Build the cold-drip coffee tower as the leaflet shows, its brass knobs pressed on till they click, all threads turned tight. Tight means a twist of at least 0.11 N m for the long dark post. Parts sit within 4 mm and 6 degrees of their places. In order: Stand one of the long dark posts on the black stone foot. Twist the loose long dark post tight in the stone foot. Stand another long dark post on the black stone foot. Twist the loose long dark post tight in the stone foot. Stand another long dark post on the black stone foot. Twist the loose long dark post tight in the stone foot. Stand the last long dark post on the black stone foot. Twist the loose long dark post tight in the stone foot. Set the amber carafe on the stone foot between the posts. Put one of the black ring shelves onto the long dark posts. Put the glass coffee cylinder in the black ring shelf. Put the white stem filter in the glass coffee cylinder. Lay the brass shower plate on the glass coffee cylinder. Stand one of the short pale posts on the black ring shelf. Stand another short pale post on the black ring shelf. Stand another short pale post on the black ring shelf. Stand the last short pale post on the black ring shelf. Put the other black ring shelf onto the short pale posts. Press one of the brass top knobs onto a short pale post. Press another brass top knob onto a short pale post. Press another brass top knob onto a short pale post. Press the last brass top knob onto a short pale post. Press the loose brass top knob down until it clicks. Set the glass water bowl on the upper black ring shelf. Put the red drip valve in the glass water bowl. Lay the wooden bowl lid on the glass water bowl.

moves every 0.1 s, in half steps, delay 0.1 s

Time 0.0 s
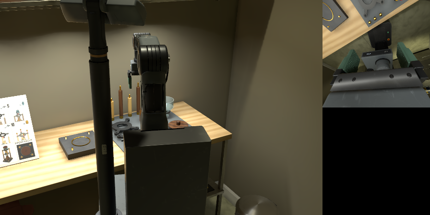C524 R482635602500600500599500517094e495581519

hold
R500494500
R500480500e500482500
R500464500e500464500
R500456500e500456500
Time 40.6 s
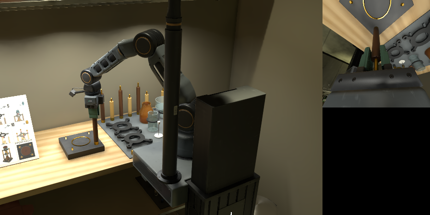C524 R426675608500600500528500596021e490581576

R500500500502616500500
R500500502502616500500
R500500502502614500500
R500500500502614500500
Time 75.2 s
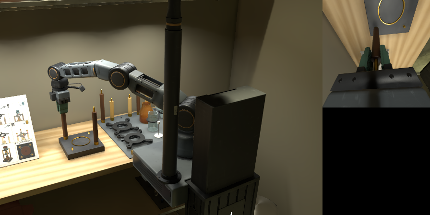C524 R386675619499600499535500406021e464618586

R502500502500608498510
R502500502500568500509
hold
hold
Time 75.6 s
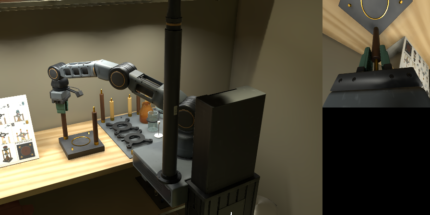C524 R386675619499600500484499401021e464618586

hold
hold
R500500500500492500500
R500500500500452500500
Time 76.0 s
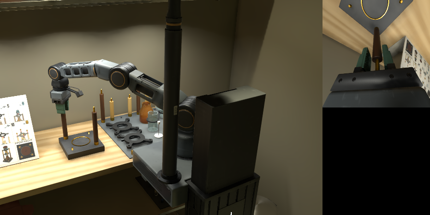C524 R387675620499600500486499401030e464618586

R500500500500408500500
R500500498500388500500
R500500500500386500500
R500498500500386500500
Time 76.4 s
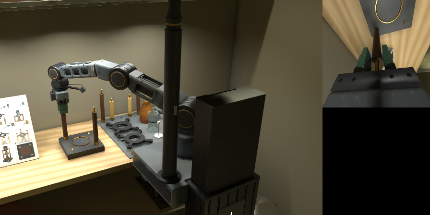C524 R386675620500600500560500420030e464619586

R500500500500384500500
R500500500500384500500
R502500500498384500500
R502500500498384500500
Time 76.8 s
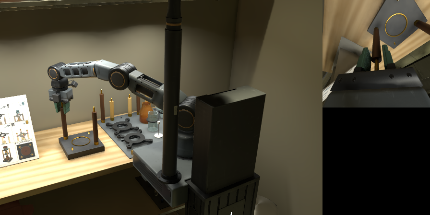C524 R387675620500600499600500497030e464619586

R500500500500386502500
R500500500500386502500
R500498500500384500500
R500500500500384500500
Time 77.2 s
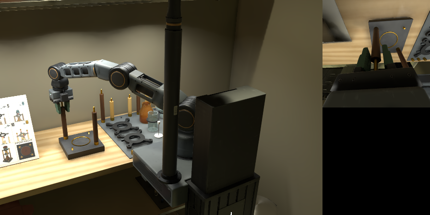C524 R387675620500600499566501575030e464618586

R500500500500384500500
R500500500500386500500
R500500500500386500500
R500500500500384502500
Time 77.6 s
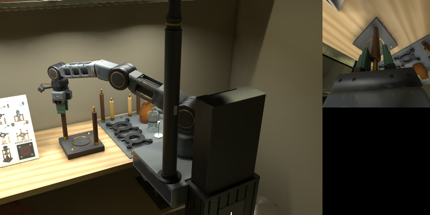C524 R386675620500600500484500599030e464619586

R500500500500384502500
R502500500500386500500
R500500500500386500500
R500498500500384500500
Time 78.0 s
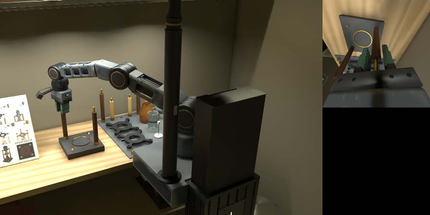C524 R386675620499600499413500550030e464618586

R500500500500384500500
R500500500500384500500
R500500500500384502500
R500500500500386502500
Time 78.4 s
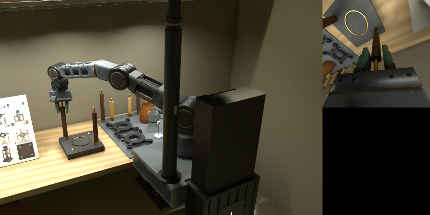C524 R386675620500600500403500474030e464619586

R502500500500394500484
R500500500500434500500
R500500500500478500500
hold
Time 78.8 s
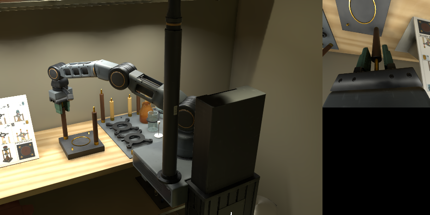C524 R386675620500600500436499423028e464618586

hold
hold
hold
hold
R502500502500550500504
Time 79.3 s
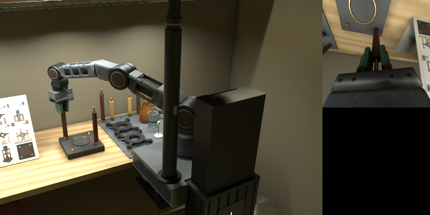C524 R386675619499600499436499423021e464618586

R502500502500598500500
R502500502500614500500
R502500502500616498500
R500500502500616498500
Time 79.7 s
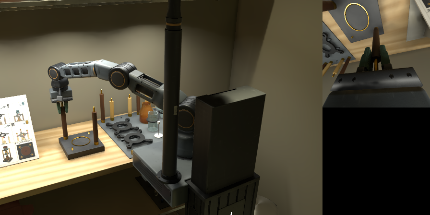C524 R386675619499600499404499471021e464618586

R502500500500614498500
R502500500500614500500
R500500502500616498500
R500500502500616498500
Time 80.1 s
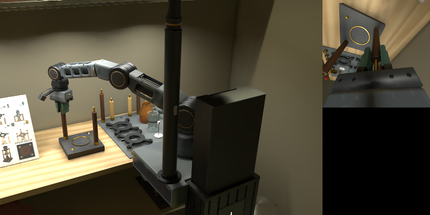C524 R387675619499600500424500565021e464618586

R500500502500616500500
R500500502500616500500
R500500502500614500500
R500500502500614498500
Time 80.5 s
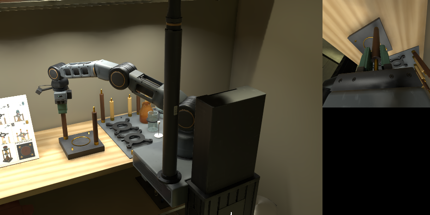C524 R387676619499600500502500600021e464618586

R500500502500616498500
R500500502500616500500
R500500502500616500500
R500500502500614500500
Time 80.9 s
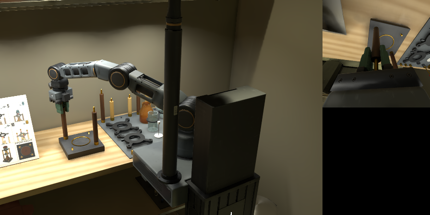C524 R387676619500600499579501562021e464618586

R502500502500614500500
R502500502500616500500
R502500502500616498500
R502500502500616498500
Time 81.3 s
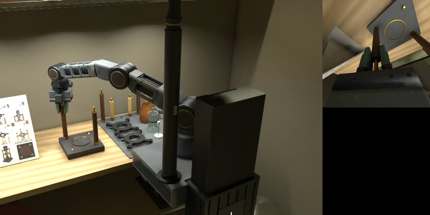C524 R386676619499600499599501489021e464618586

R502500502500616498500
R502500502500614498500
R502500502500614498500
R502500502500616498500
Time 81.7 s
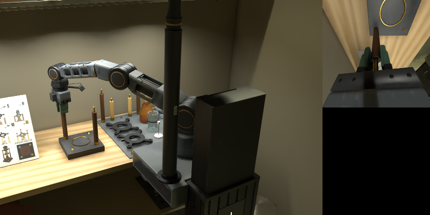C524 R386676619499600499545500411021e464618586

R502500502500608498510
R502498502500566500509
R502498502500522500500
hold
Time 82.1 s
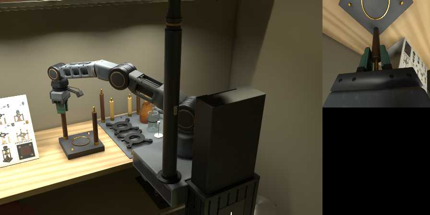C524 R386676619499600500484499401021e464618586

hold
hold
R500500498500492500500
R500500500500452500500
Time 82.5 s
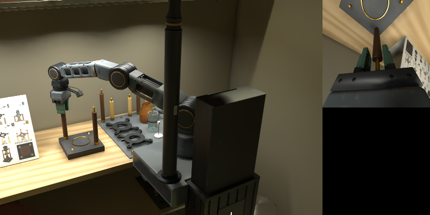C524 R387675620499600500485499401030e464618586

R500500500500406500500
R500500500500388500500
R500500500500386500500
R500500500500384500500
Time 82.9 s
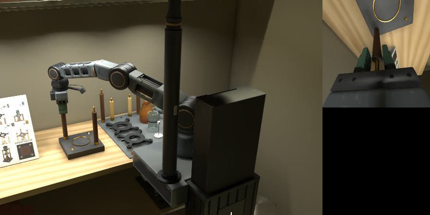C524 R387676620500600500542500409030e464618586

R500500500498384500500
R500500500498384500500
R500500500500384502500
R500500500500386502500
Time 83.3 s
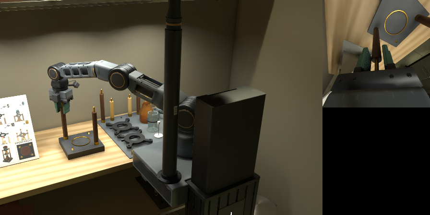C524 R386675620500600499597500475030e464619586

R502500500500386500500
R502500500500384500500
R500500500500384500500
R500500500500384500500
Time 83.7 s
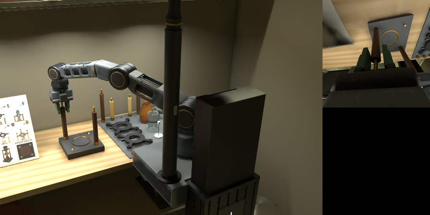C524 R387676620500600500574501568030e464619586

R500500500500386500500
R500500500500386502500
R500500500498384502500
R500498500500384500500
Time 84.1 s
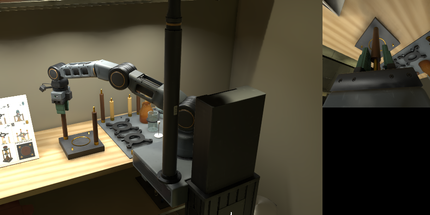C524 R386676620499600500505500600030e464618586

R500500500500384500500
R500500500500384500500
R502500500500386500500
R500500500500386502500
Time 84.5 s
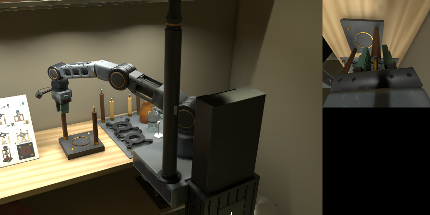C524 R386676620500600499419500558030e464619586

R500500500500384502500
R500500500500384500500
R500500500500386500500
R500500500500386502500
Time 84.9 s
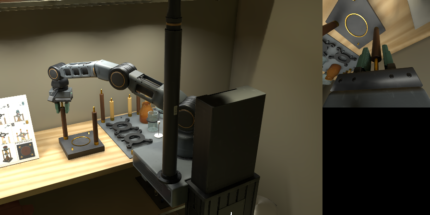C524 R386676620500600499403500474030e464619586

R500498500500392502484
R502498500500434500500
R500500500500478500500
hold
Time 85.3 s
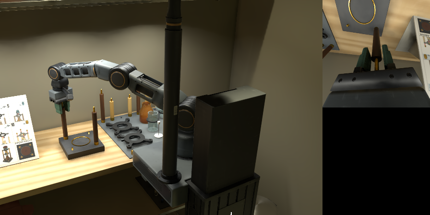C524 R387675620500600499437499423029e464619586

hold
hold
hold
hold
R502500502500550500504
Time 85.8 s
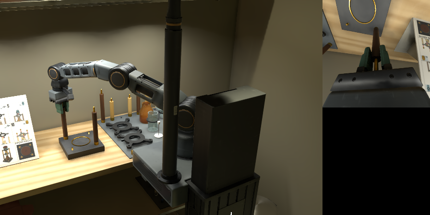C524 R386675619499600499437499423021e464619586

R502500502500600498500
R502500502500614498500
R502500500500614498500
R502500500500616498500
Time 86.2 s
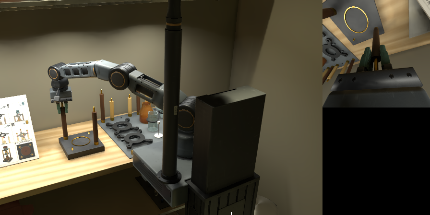C524 R386676620499600499402499482021e464619586

R502500500500616498500
R502500500500616498500
R500500502500616498500
R500500502500616498500
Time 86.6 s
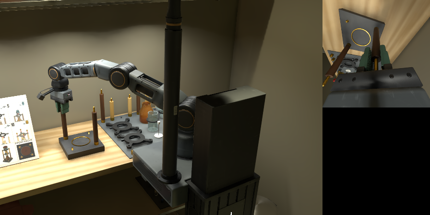C524 R387676619499600499432500573021e464618586

R500500502500616498500
R500500502500616498500
R500500502500616500500
R500500502500616500500
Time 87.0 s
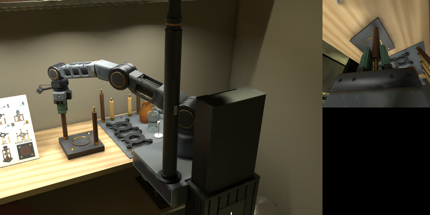C524 R387676619500600500514500599021e464618586

R500500502500616500500
R500500502500616500500
R500500502500616500500
R500500502500616500500
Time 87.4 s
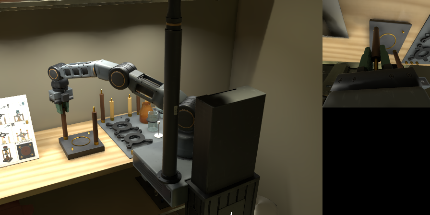C524 R387676619499600500586501552021e464618586

R500500502500616498500
R501500504500616498500
R501500504500616500500
R502500502500616500500
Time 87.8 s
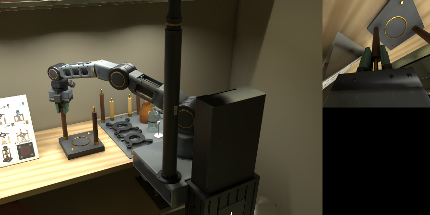C524 R386676619499600500594500466021e464618586

R502500502500612500500
R502500502500584498500
R502500502500554498500
R502500502500542500500
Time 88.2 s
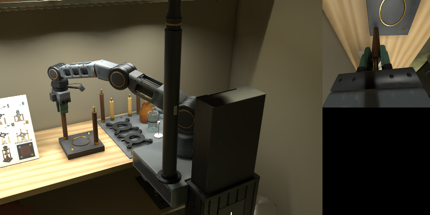C524 R386676619500600500555500416021e464618586

R502500502500538500500
R502500502500522500500
R502500502500508500500
hold
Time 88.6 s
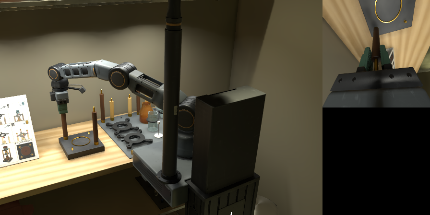C524 R386676619499600500540500408021e464618586

hold
R502500502500500500523
hold
hold
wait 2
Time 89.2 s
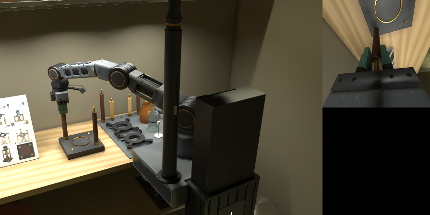C524 R387676620499600500539500408033e464618586

hold
hold
hold
R500486500
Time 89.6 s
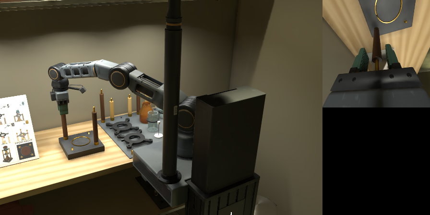C524 R387676620499600500539500408044e464618586

R500460500
R500444500
R500448500
R511460510500490498500
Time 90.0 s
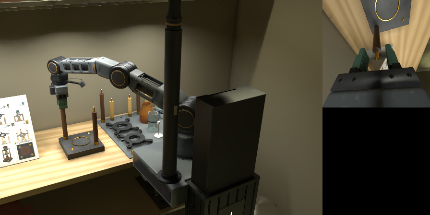C524 R387666620499600500539500408044e464617585

R530468527501476496500
R553476549501464494500
R574486571503454494500
R586496583505450495500
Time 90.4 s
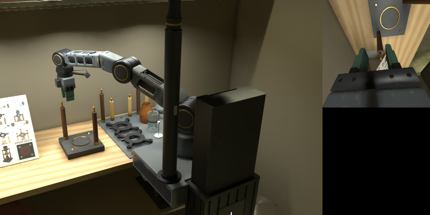C524 R397661630503600502562500421044e470609589

R589500585505452495500
R589502585505452495500
R589504585507450495500
R589506585507452497500
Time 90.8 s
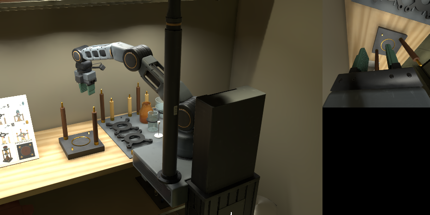C524 R417661650504600508587500450044e481599595

R587506585507452497500
R585506587507452497500
R586506585507452497500
R586506585508452499500
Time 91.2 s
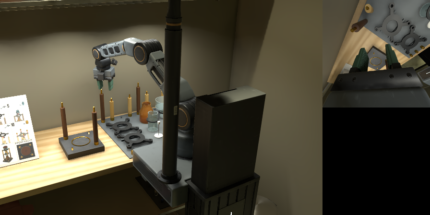C524 R434662667502599513598500480044e488596599

R587508585508452499500
R586512585506452499500
R586512585506452501500
R584512583508452503500
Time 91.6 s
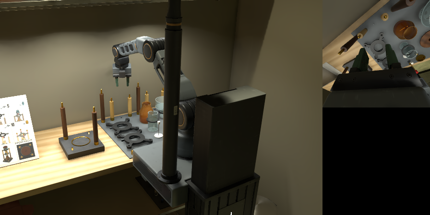C524 R455665689495598519598500521044e500597608

R582512580508452503500
R570512570506460501500
R550510553506470501500
R528504529504482501500
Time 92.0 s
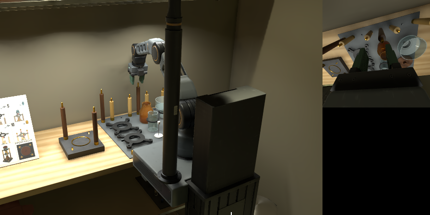C524 R470667704488597521587501549044e507602616

R511500510
hold
R500500500500500500500
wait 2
R495522505
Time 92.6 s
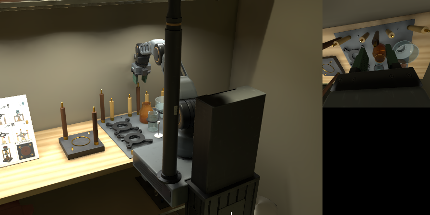C524 R472667705487597521585500552044e508603617

R490546511500498500500
R490560515
R492560515
R494548511
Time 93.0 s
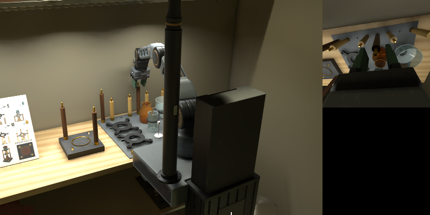C524 R470678708487597521585500553044e506611621

R495532507502500500460
R498516502502500500460
R500504500500500500460
hold
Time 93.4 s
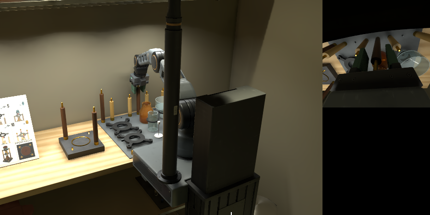C524 R469684709487597521585500553044e506613622

hold
R500500500500500500465
hold
hold
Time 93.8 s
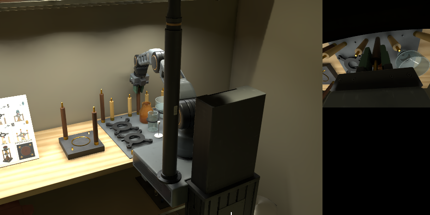C524 R469684709487597521585500553021e506614622

hold
hold
R500474500
R500446500
R502424500
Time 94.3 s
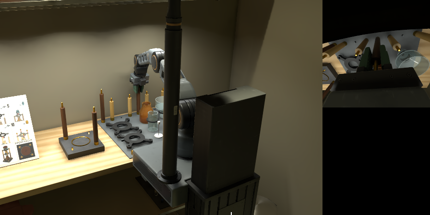C524 R469680709487597521585500553021e506611621

R502418500
R500422498500498500500
R497432491500494500500
R490432476500490500500
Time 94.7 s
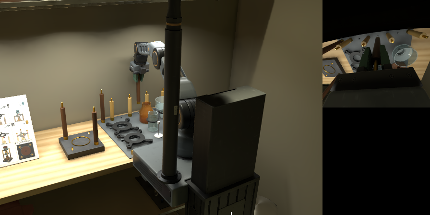C524 R469663709486597521584500554021e507607619

R481432456500488500500
R469448430500486500500
R460472408500486500500
R458498398498486500500
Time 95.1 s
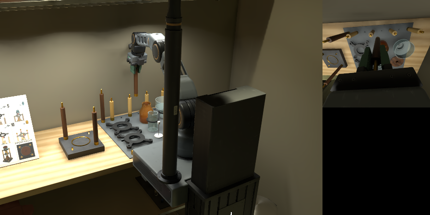C524 R464651697484597520579500562021e507592608

R456514394498488500500
R455522393498488500500
R452526395500488500500
R447528400500488500500
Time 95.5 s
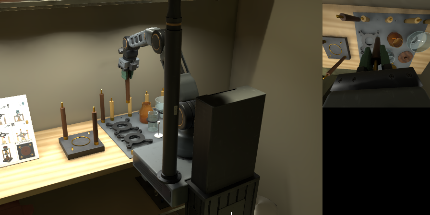C524 R456653676483597518573500568021e506583597

R438530405498488500500
R429532411498488500500
R422532418500486500500
R417534428500486500500
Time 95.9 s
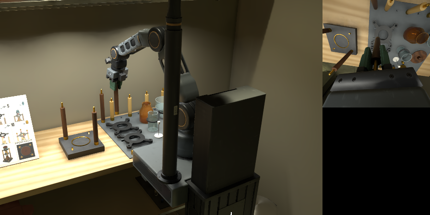C524 R440661652481597516565500576021e501580586

R409536437498488500500
R405536448498488500500
R410532457500490502500
R428524468500492502500
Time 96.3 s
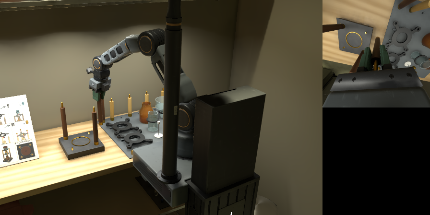C524 R422668640481597514559500581021e493584585

R451516480500494500500
R477508492
R494502499
hold
